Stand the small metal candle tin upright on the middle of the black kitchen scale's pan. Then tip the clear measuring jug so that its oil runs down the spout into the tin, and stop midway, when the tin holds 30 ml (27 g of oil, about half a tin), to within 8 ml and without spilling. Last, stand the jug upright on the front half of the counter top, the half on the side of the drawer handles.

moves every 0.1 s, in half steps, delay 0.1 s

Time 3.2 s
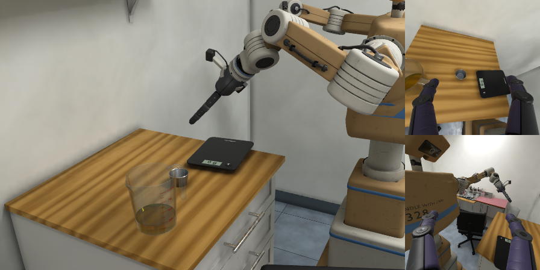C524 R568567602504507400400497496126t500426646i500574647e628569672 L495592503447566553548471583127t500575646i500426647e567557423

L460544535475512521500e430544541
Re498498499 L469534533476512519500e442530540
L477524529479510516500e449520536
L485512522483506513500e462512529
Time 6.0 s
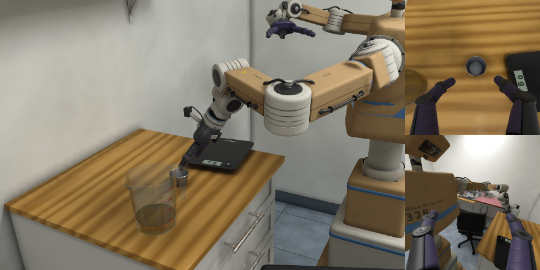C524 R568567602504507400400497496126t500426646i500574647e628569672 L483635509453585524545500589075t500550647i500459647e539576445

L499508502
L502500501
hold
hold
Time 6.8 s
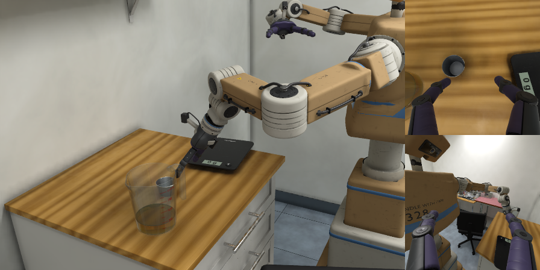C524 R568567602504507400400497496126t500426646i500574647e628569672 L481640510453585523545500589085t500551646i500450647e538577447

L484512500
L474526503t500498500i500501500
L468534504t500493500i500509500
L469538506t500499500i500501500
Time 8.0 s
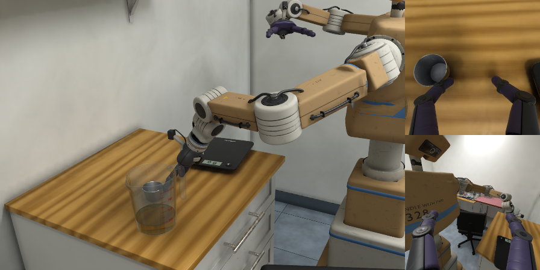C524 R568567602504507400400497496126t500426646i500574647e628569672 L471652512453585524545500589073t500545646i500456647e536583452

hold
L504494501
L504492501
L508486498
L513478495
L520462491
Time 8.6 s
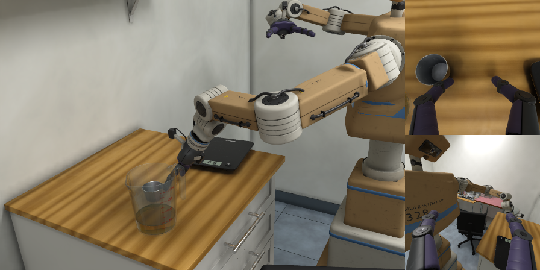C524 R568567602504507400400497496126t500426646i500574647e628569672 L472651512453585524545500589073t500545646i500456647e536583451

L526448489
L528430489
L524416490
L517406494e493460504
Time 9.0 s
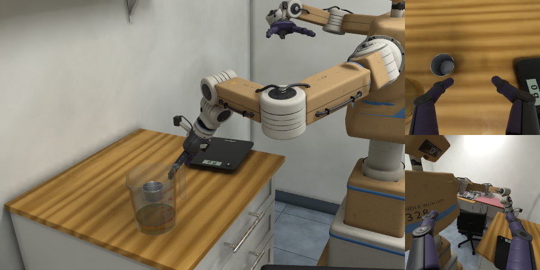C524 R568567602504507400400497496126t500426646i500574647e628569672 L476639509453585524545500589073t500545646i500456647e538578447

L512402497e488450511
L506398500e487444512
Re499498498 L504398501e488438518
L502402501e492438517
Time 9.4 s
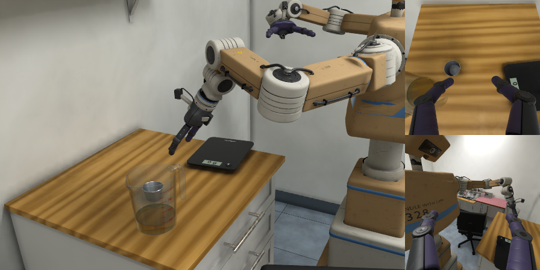C524 R568567602504507400400497496126t500426646i500574647e628569672 L478619509453585524545499589073t500545646i500456647e537569447

L502414501e498432515
L502438501e500444515
L502460499e501464510
L504480499
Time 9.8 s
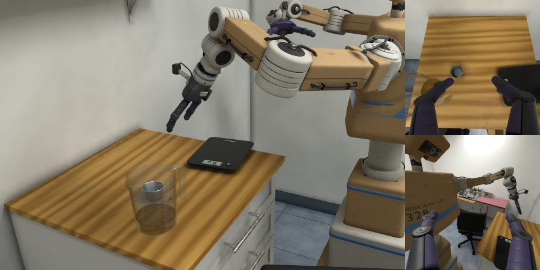C524 R568567602504507400400497496126t500426646i500574647e628569673 L478605509453585524545499589073t500545646i500456647e537556449

hold
L504496501
L502496501
hold
L499498502501500502500
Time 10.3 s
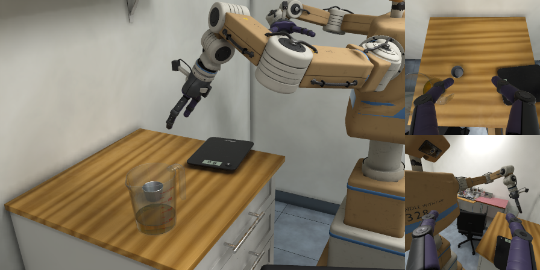C524 R568567602504507400400497496126t500426646i500574647e628569673 L478603508453585524545500589073t500545646i500456647e537554449

L489502505500498508500
L472506505503492518500e494524502
L460508506507488527500e495538497
L454504500511482532500e499548490
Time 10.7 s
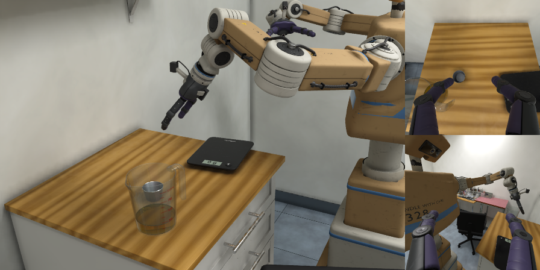C524 R568567602504507400400497496126t500426646i500574647e628569673 L473604509445581523542502591073t500545646i500456647e537556449

L452498490512476536500e501550489
L453492477512470538500e505548488
L460486467512470538500e512542484
L471482462511472534500e514536482
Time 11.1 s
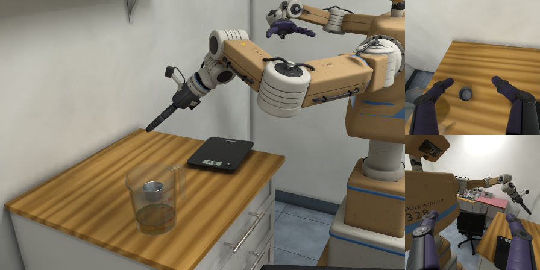C524 R568567602504507400400497496126t500426646i500574647e628569673 L463604507426565518527503596073t500545646i500456647e537566447

L482484463509474527500e507532486
L490484471505482519500e506522492
L498490486503490512500
hold
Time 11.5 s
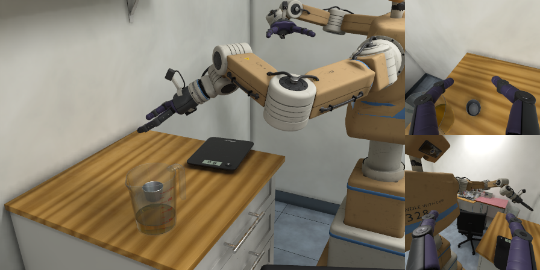C524 R568567602504507400400497496126t500426646i500574647e628569673 L457601499413548507508500600073t500545646i500456647e540572443

hold
hold
L506502500499498498500t500506500i500494500
L511510501500496494500
L516520504500494485500
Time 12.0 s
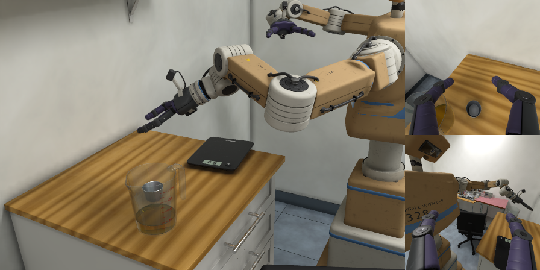C524 R568567602504507400400497496126t500426646i500574647e628569673 L457601499412548506507500600076t500546646i500455647e540572443

L522532507501490479500
L527542509500486475500e468486545
L532548510501486471500e473466546
Re498498501 L533548508500484469500e476450541
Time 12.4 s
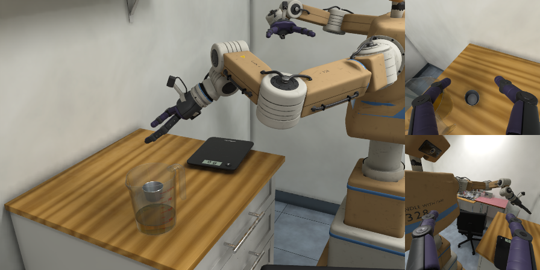C524 R568567602504507400400497496126t500426646i500574647e628569673 L461609500419559501500498600085t500551646i500450647e535572449

L534550504500484469500e476450543
L530548505500484469500e479462545
L526550506501484471500e482482542
L518554504502488475500e483490538
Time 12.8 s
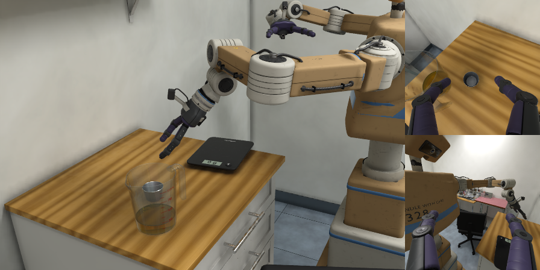C524 R568567602504507400400497496126t500426646i500574647e629569673 L468620501434575494489499599085t500551646i500450647e531562457

L506556500501492481500e487492530
L493548498501494489500e492496523
L487542497500498494500
L487530497
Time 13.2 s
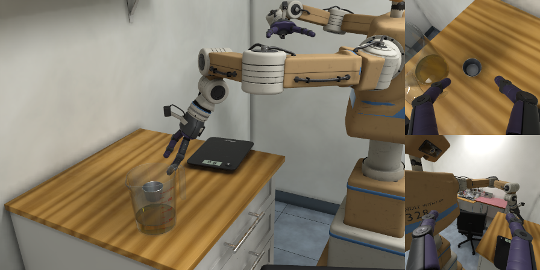C524 R568567602504507400400497496126t500426646i500574647e629569673 L469632501446583490481500598085t500551646i500450647e529561462

L491518498500500500500
L496506499
hold
hold
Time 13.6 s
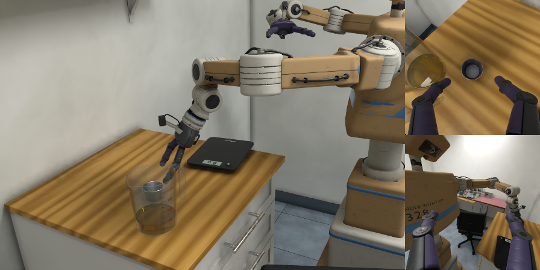C524 R568567602504507400400497496126t500426646i500574647e629569673 L466638501447584489481501598085t500551646i500450647e528563464

L499504498t500495500i500505500
L493514498
L486526495t500498500i500501500
L480532495502500499500t500492500i500510500
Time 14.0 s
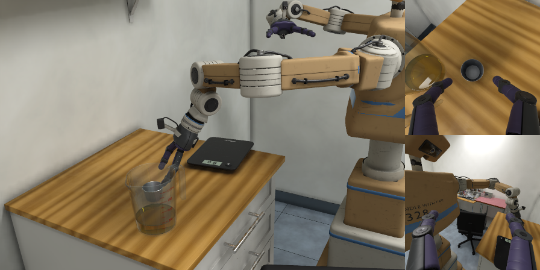C524 R568567602504507400400497496126t500426646i500574647e629569673 L465640500447584489481501598077t500547646i500453647e528564464

L478536493t500499500i500501500
L478534495t500495500i500512499
L480532495t500503500i500497500
L484528496t500502500i500497500
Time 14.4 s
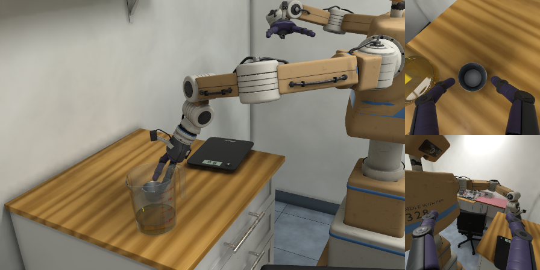C524 R568567602504507400400497496126t500426646i500574647e629569673 L459648499447584490481500598067t500543646i500460646e527567466

L489520499501502502500
L494510500
L498502499
L502498499
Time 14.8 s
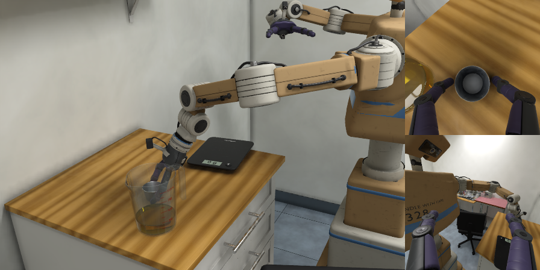C524 R568567602504507400400497496126t500426646i500574647e629569673 L457653498447584490482500598074t500545646i500456647e527570468

hold
hold
Lt500494500i500506500
Lt500488500i500512500
Lt500488500i500512500
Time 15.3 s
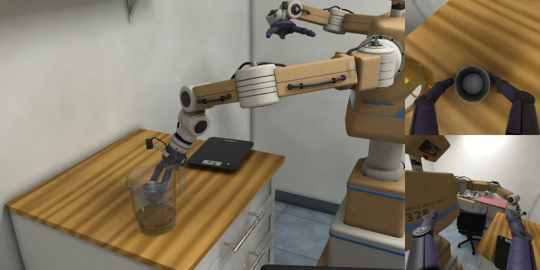C524 R568567602504507400400497496126t500426646i500574647e629569673 L457653498447584490482500598072t500544646i500456647e527570468

Lt500489500i500511500
Lt500497499i500505499
Lt500496500i500504500
Li500504499
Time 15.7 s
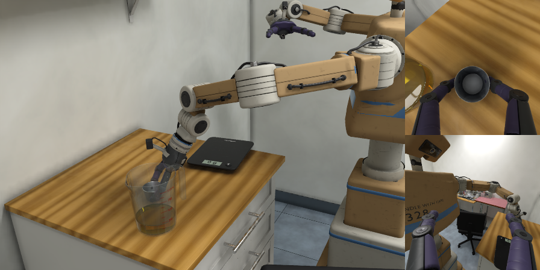C524 R568567602504507400400497496126t500426646i500574647e629569673 L457653498447584490482500598048t500532646i500468647e527570468

Lt500497500
Lt500497499i500505499
L504488499
L504478501
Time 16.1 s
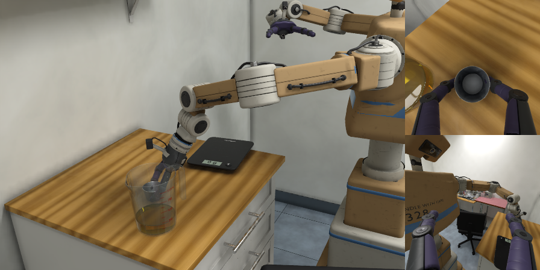C524 R568567602504507400400497496126t500426646i500574647e629569673 L457653498447584490482500598047t500531646i500468646e527570468

L507466504500502500500
L512456513500504500500
L524456527500510500500
L538462544499516498500
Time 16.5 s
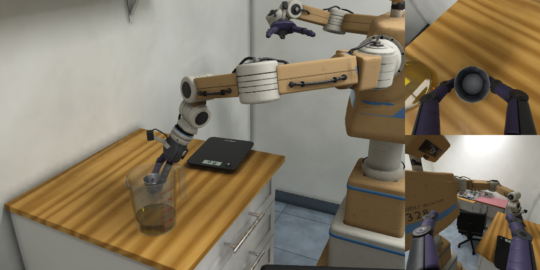C524 R568567602504507400400497496126t500426646i500574647e629569673 L458646500446584492484500599047t500531646i500468646e527568466

L553476561499524498500
L565486574499530498500
L571494583499534498500
L572494585499534498500
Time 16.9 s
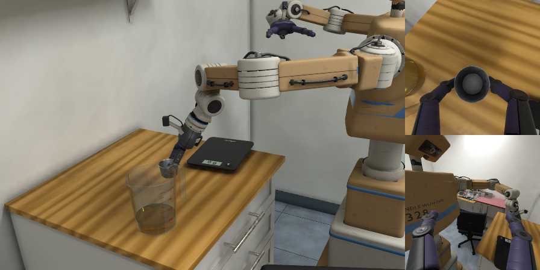C524 R568567602504507400400497496126t500426646i500574647e629569673 L469642514446584501503500600047t500531646i500469646e528565466

L572496587499534498500e490492534
L572496587499534496500
L572496585499534496500
L571496583499534498500
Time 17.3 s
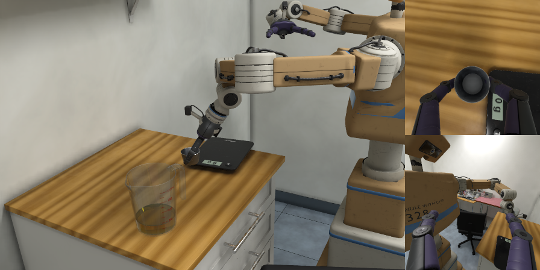C524 R568567602504507400400497496126t500426646i500574647e629569673 L484641532450585514528501596047t500531646i500469646e526564471

L571496583499534498500
L574496586501536498500
L571498581501534498500
L562502573499530498500
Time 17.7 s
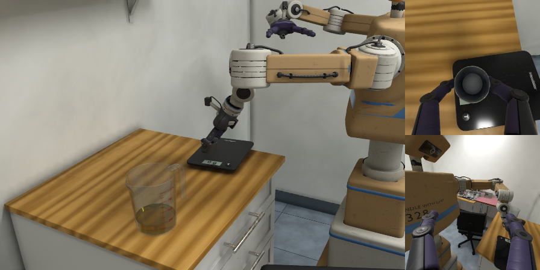C524 R568567603504507400400497496126t500426646i500574647e629569673 L499641550455586526551500586047t500531646i500469646e524563481

L548508556499522498500
L535512540499516498500
L520512520
L508510508502504499500
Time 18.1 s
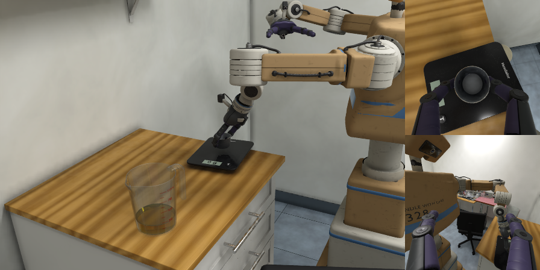C524 R568567603504507400400497496126t500426646i500574647e629569673 L508644561461586531563501578047t500531646i500469646e524565490

hold
R503498497 L501500498
hold
hold
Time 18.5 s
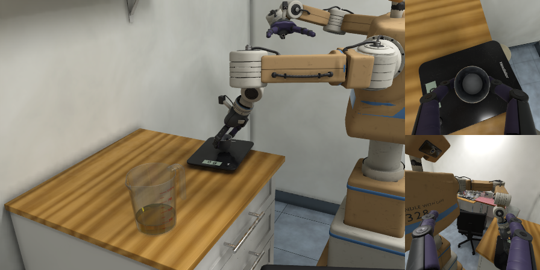C524 R568567603504507400400497496126t500426646i500574647e629569673 L508645562461586532563500577047t500531646i500469646e524566490

hold
hold
L501498498
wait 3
L501500498
L501504498
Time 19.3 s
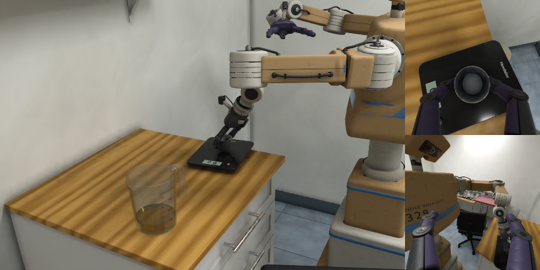C524 R568567603504507400400497496126t500426646i500574647e629569673 L508645562461586532563500577047t500531646i500469646e524566490

L500508500e499502504
L500512500
L500510500
L502508499
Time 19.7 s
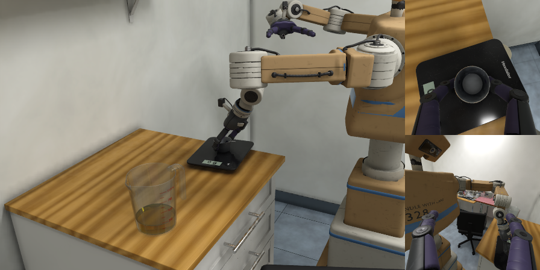C524 R568567603504507400400497496126t500426646i500574647e629568673 L508648562461586532563500577047t500531646i500469646e524567490

hold
hold
hold
Lt500499500i500502500
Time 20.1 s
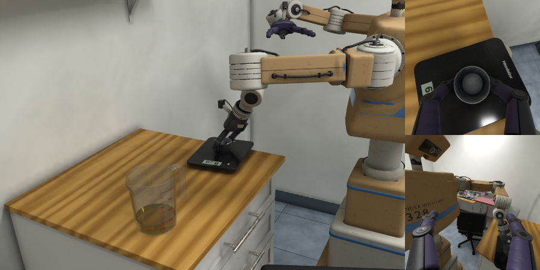C524 R568567603504507400400497496126t500426646i500574647e629569673 L508649562461586532563500577046t500531646i500469646e524568490

Lt500501500i500501500
L501496498t500502500i500498500
Lt500504500i500496500
Lt500511500i500489500
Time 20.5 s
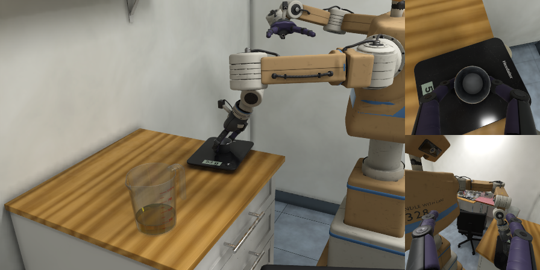C524 R568567603504507400400497496126t500426646i500574647e629569673 L508649562461586532563500577049t500533646i500468646e524568490

Lt500522500i500478500
Lt500532500i500469500
Lt500529501i500468500
hold
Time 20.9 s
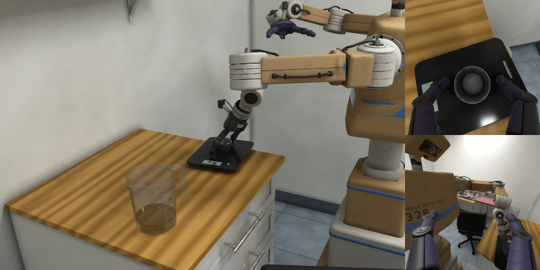C524 R568567603504507400400497496126t500426646i500574647e629569673 L508649562461586532563500577102t500560647i500442648e524568490

Lt500508500
Lt500505499
Lt500502499
hold
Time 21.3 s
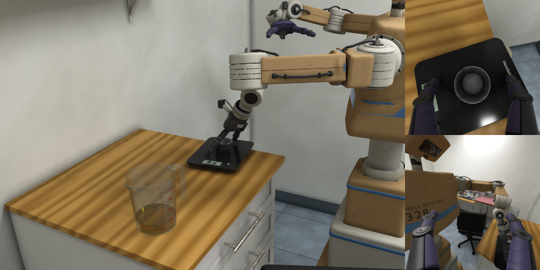C524 R568567603504507400400497496126t500426646i500574647e629569673 L508649562461586532563500577127t500575646i500426647e524568490

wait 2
L504496499
L504490499
L503480497
L505462495
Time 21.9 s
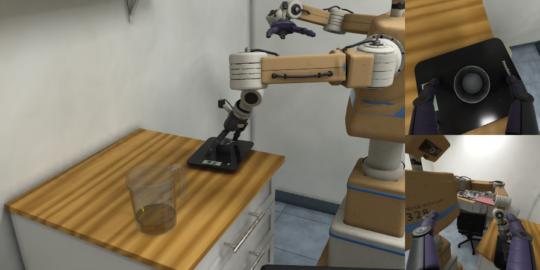C524 R568567603504507400400497496126t500426646i500574647e629569673 L508648562461586532563500577127t500574646i500426647e524567490

L507440494
L510422489
L508414481500498500500
L501422465501494502500e512434474
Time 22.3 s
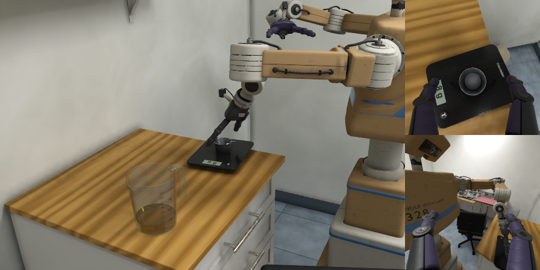C524 R568567603504507400400497496126t500426646i500574647e629569673 L509637561461586533564500577127t500574646i500426647e524560488

L494436444502490506500e516436459
L486454421500486508500e518452442
L479468404503482510500e518476425
L474480393503480510500e520496410
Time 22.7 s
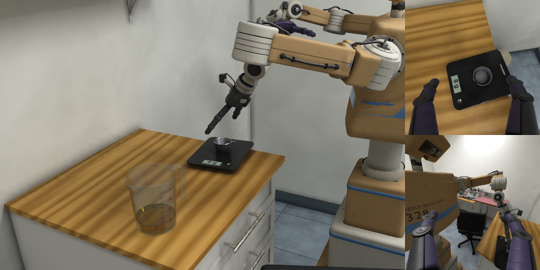C524 R568567603504507400400497496126t500426646i500574647e629569673 L507624550456584531559501581127t500574646i500426647e527548479

L473484389503480512500e523518407
L472484392503480512500
L472484394503480512500
L474484391503478512500
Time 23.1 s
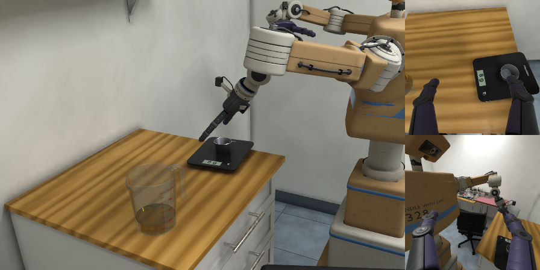C524 R568567602504507400400497496126t500426646i500574647e629569673 L501620528445579527546502589127t500574646i500426647e533551459

L474484393503478512500
L474482391503478512500
L474482391503480512500
L474484393503480512500
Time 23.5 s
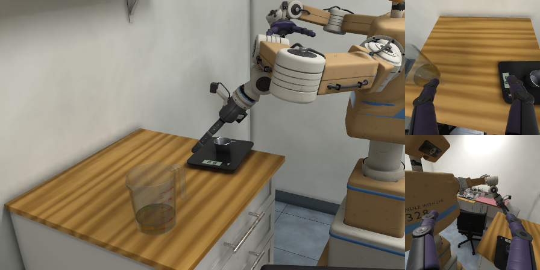C524 R568567602504507400400497496126t500426646i500574647e629569673 L494617504436574520532502595127t500574646i500426647e544559439

L474484393504478514500
L473484396504478514500
L473484396504480514500
L469488405503482512500e559544474
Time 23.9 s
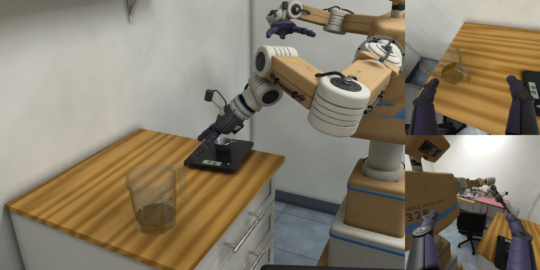C524 R568567602504507400400497496126t500426646i500574647e629569673 L489614485428568513520502598127t500574646i500426647e560570425

L465498420503484510500
L461510444502488508500
L460520467502492506500
L465518486
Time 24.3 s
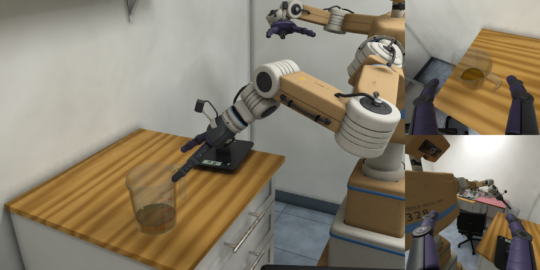C524 R568567602504507400400497496126t500426646i500574647e629569673 L481614466423563506508500600127t500574646i500426647e570577421

L477514498
L488508503
L497502503
hold
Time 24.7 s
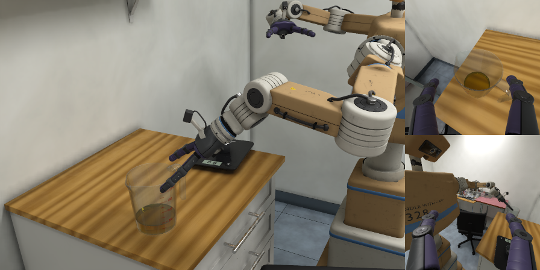C524 R568567602504507400400497496126t500426646i500574647e629569673 L474618462421562504505500600127t500574646i500426647e569577421

hold
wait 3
L505496503
hold
hold
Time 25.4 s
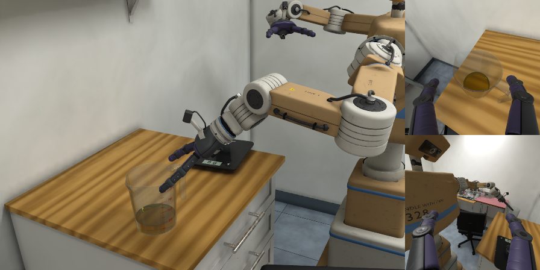C524 R568567602504507400400497496126t500426646i500574647e629569673 L474618463421562504505500600127t500574646i500426647e569577421

L502496501
hold
L501498504500498500500
L496502509500494500500
L489508515500490500500
L480514520500488500500
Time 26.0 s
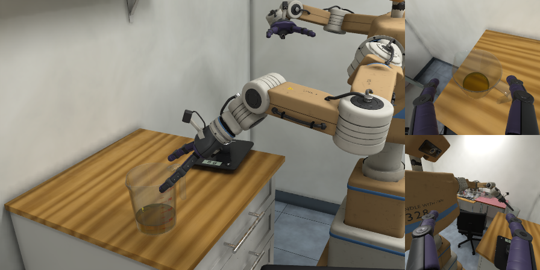C524 R568567602504507400400497496126t500426646i500574647e629569673 L473619464421562503503500600127t500574646i500426647e567575422

L475518517498488501500
L474520511
L476520504
L477518500
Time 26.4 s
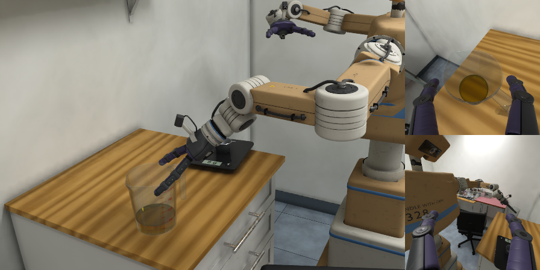C524 R568567602504507400400497496126t500426646i500574647e629569673 L469623466421562497496501600127t500574646i500426647e559571426

L481512499
L487508499
L494502502
hold
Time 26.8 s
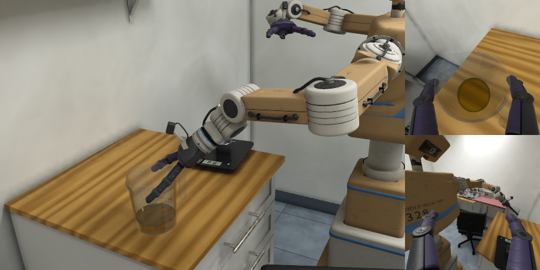C524 R568567602504507400400497496126t500426646i500574647e629569673 L463627466421562496496501600127t500574646i500426647e556570428

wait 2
Lt500495500
hold
Lt500495500
Lt500496500
hold
Lt500497500
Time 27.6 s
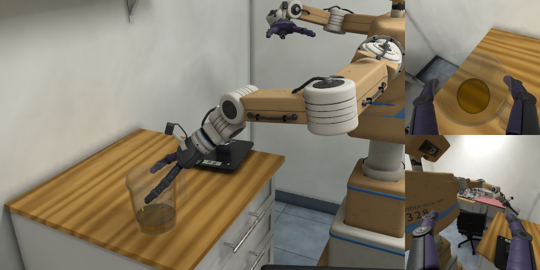C524 R568567602504507400400497496126t500426646i500574647e629569673 L463627467421562497496501600125t500567646i500426647e556570428

Lt500498500
Lt500498500
hold
Lt500497501i500510503
Lt500482503i500533506
Lt500467502i500555503
L504492501t500461500i500557500
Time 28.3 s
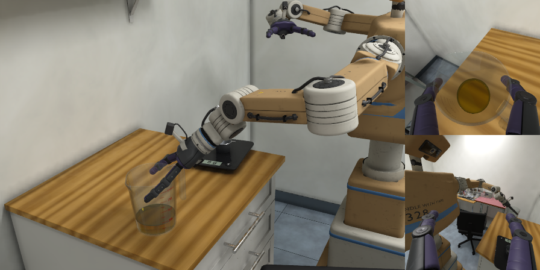C524 R568567602504507400400497496126t500426646i500574647e629569673 L463627466421562497496501600112t500563647i500435649e556570428

L504482501t500458498i500553498
L502466501
L503448503t500461499
L509438512502498499500i500554498
